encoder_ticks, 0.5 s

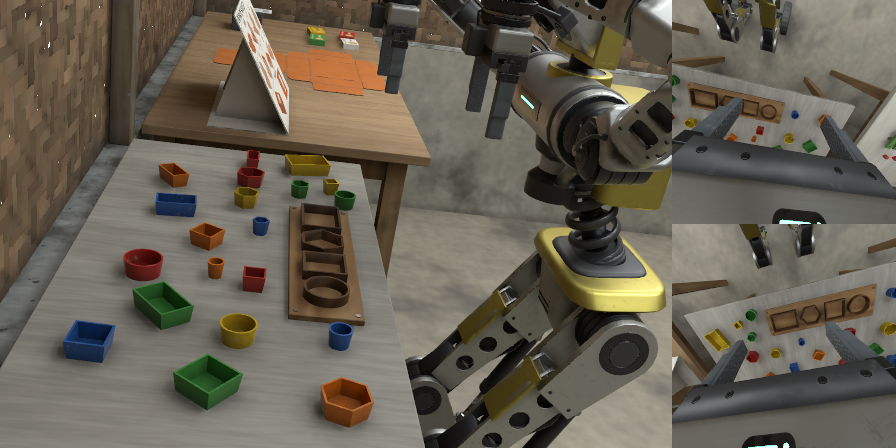R joints 124 23 -88 102 -56 98 -98, 339 -41 290, 0 0 -100, 0 100 0, 110. L joints -6 123 51 124 -38 100 -123, 247 237 319, 0 0 -100, 0 100 0, 110. Torso joints 335. Base. Camera 532 1232 581, -10 -91 -40, -99 5 14
3463,2310,1046,3207,1415,3160,932,110,1977,3445,2630,3460,1613,3189,645,110,335,0,0,2048

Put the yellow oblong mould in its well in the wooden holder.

3460,2309,1045,3202,1413,3160,928,110,1972,3447,2628,3457,1610,3187,642,110,335,29,0,2048
